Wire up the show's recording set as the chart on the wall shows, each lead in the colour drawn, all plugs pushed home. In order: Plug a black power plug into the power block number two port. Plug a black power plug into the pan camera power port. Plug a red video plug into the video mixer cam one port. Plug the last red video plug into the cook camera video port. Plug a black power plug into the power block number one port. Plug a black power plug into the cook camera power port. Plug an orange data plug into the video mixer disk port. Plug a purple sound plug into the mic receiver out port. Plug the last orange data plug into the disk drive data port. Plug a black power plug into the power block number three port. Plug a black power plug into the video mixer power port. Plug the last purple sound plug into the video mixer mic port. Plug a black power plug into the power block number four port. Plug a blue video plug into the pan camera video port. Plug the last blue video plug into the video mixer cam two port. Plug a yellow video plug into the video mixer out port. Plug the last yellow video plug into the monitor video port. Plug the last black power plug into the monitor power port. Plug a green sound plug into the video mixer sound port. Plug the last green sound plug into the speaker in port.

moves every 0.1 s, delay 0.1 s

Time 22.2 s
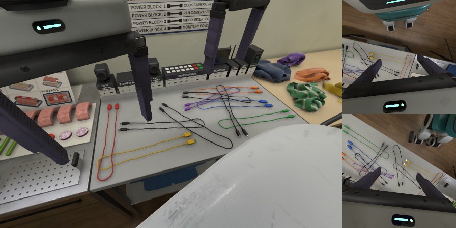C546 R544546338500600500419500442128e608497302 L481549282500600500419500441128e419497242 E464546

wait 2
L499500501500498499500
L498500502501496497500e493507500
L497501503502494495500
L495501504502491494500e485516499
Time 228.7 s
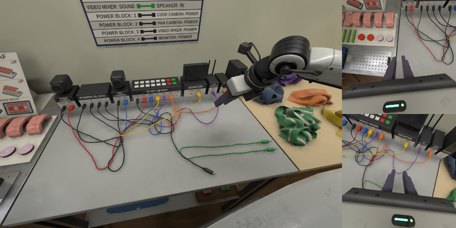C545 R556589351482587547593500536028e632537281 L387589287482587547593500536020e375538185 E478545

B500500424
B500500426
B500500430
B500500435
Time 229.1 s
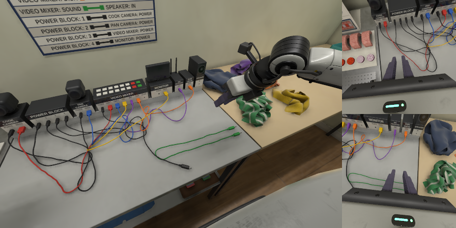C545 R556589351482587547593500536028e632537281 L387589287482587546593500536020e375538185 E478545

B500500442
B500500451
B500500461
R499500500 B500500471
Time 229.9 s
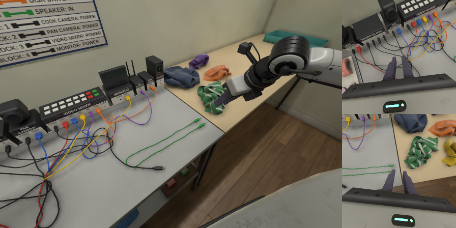C545 R555589351482587547593500536028e632537281 L387589287482587547593500536020e375538185 E478545

hold
hold
E502500
E518500
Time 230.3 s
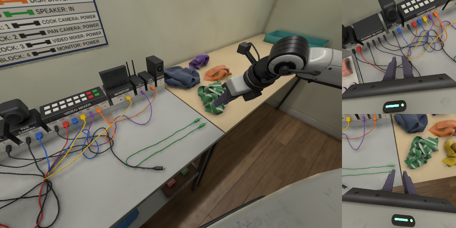C545 R555589351482587547593500536028e632537282 L387589287482587547593500536020e375538184 E478545

E547500
E580500
E602500
E605500
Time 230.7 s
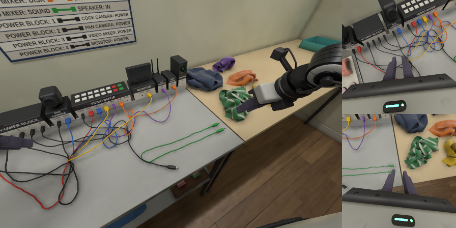C545 R581589337493587550599500514028e641537253 L402589311493587549599500515020e369538214 E491545

E588500
E556500
hold
hold
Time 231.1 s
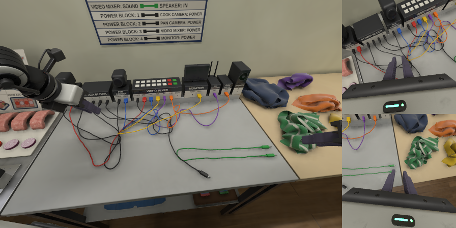C545 R614589304511587549598500479028e641537204 L438589342510587549598500479020e372538262 E511545

hold
hold
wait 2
L512502496501507500500
L526505491503516499500
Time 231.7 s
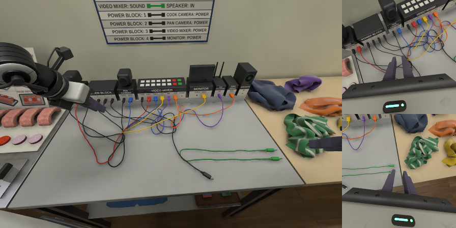C545 R615589302512587549597500477028e640537201 L440589343511587549597500477020e373538265 E513545

L542509485505527498500
L555511480506534497503
L561512477506538495500
L562512476505539494500
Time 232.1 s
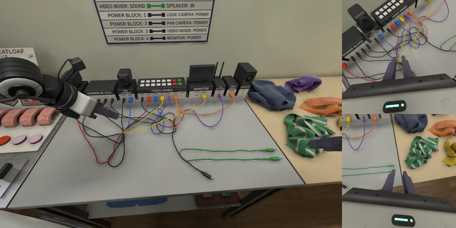C545 R615589302512587549597500477028e640537201 L457592337531583546583501444020e373539265 E513545

L561512475505539493500
L560512474504539492500
L559512473503538492500e520508535
L559512472502538492500
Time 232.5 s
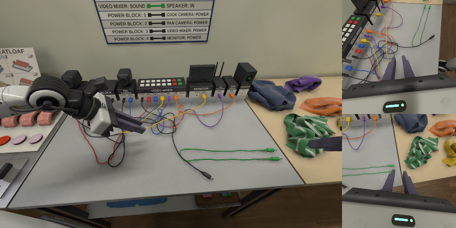C545 R615589302512587549597500477028e640537201 L484598326560576524537500407023e377542274 E513545

L558511472501539492500
L556512471499539492500
L554512471498537492500
L551513472498534493500
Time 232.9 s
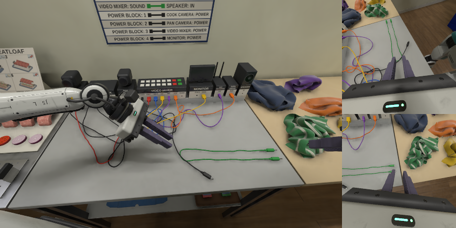C545 R615589302512587549597500477028e640537201 L509603313572568485480499402023e392549293 E513545

L545518476499525495500
L537523481500515497500
L525522487500507499500
L515516493e514506504
